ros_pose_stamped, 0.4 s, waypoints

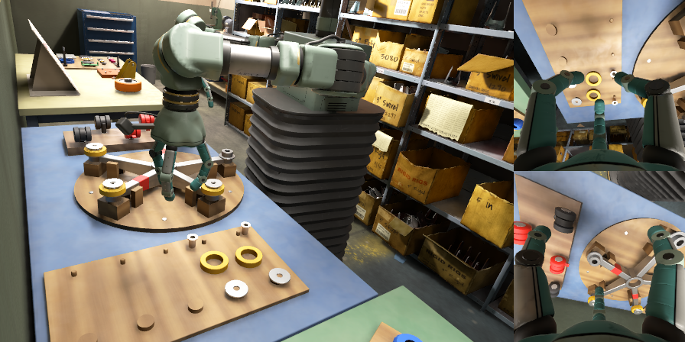R 427 -144 200, 0 0 -100, 0 100 0, 142, tips 0 -82 147, 71 41 147, -71 41 147. L 575 456 201, 2 0 -100, 53 -85 1, 52, tips 0 34 147, 30 -17 147, -30 -17 147. Base. Camera 690 1047 523, -38 -82 -42, -92 37 12
right_pose: {position: {x: 0.4275, y: -0.1444, z: 0.1997}, orientation: {x: 0.000, y: -1.000, z: 0.001, w: 0.001}}
right_gripper: {position: 0.1421}
right_thumb: {thumb_x: 0.0000, thumb_y: -0.0818, thumb_z: 0.1467}
right_index: {index_x: 0.0707, index_y: 0.0408, index_z: 0.1467}
right_middle: {middle_x: -0.0707, middle_y: 0.0408, middle_z: 0.1467}
left_pose: {position: {x: 0.5749, y: 0.4563, z: 0.2011}, orientation: {x: 0.961, y: 0.275, z: 0.011, w: 0.002}}
left_gripper: {position: 0.0522}
left_thumb: {thumb_x: 0.0000, thumb_y: 0.0338, thumb_z: 0.1466}
left_index: {index_x: 0.0298, index_y: -0.0170, index_z: 0.1470}
left_middle: {middle_x: -0.0298, middle_y: -0.0168, middle_z: 0.1468}
base: {forward: 0.0000, left: 0.0000, turn_left: 0.000}

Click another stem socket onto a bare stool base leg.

right_pose: {position: {x: 0.4283, y: -0.1443, z: 0.1993}, orientation: {x: 0.000, y: -1.000, z: 0.000, w: 0.001}}
left_pose: {position: {x: 0.5758, y: 0.4564, z: 0.2004}, orientation: {x: 0.961, y: 0.275, z: 0.010, w: 0.001}}
left_gripper: {position: 0.0520}
left_thumb: {thumb_x: 0.0000, thumb_y: 0.0339, thumb_z: 0.1466}
left_index: {index_x: 0.0294, index_y: -0.0165, index_z: 0.1469}
left_middle: {middle_x: -0.0294, middle_y: -0.0165, middle_z: 0.1467}
base: {forward: 0.0001, left: -0.0020, turn_left: 0.020}
